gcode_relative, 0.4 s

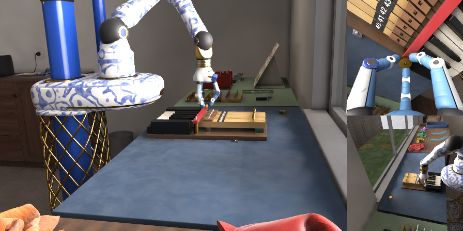R 385 114 849, 0 1 -100, -100 -7 0, 25, tips 0 -20 146, 19 7 146, -16 12 146. Base. Camera 603 -1296 1137, -24 94 -23, 97 23 -5

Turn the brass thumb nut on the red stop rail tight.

G91 G1 X-0.3 Y-0.1 Z0.3 A-0.1 B0.0 C-0.1 S30.2
M100 (thumb) 0.0 -2.6 0.2
M100 (index) 2.8 1.9 0.4
M100 (middle) -3.4 1.1 -0.6
